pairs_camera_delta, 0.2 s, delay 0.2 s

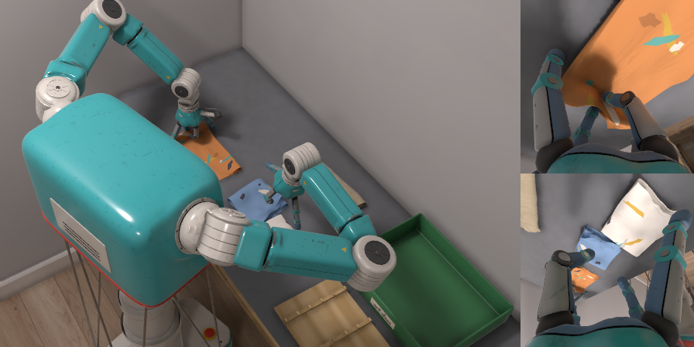R 58 60 1707, -18 42 89, -90 30 -33, 50, tips 0 -32 123, 93 0 111, 0 31 123, -92 0 112. L -211 -114 2022, 0 66 75, 55 63 -55, 1, tips 0 -1 120, 76 0 122, 0 -15 120, -81 0 120. Base. Camera 1484, 2 -65 -76

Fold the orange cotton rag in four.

R: position x=+0 y=+0 z=+0 grip=+1 thumb thumb_x=+0 thumb_y=+0 thumb_z=+0 index index_x=+3 index_y=+0 index_z=-3 middle middle_x=+0 middle_y=+0 middle_z=+0 ring ring_x=-3 ring_y=+0 ring_z=-3 | L: position x=+3 y=-8 z=-19 rotation rx=+3.1 ry=-1.6 rz=+1.5 grip=-1 thumb thumb_x=+0 thumb_y=-10 thumb_z=-8 index index_x=+1 index_y=+0 index_z=+0 middle middle_x=+0 middle_y=+18 middle_z=-10 ring ring_x=-4 ring_y=+0 ring_z=-3 | base forward=+0 left=+0 turn_left=+0.0
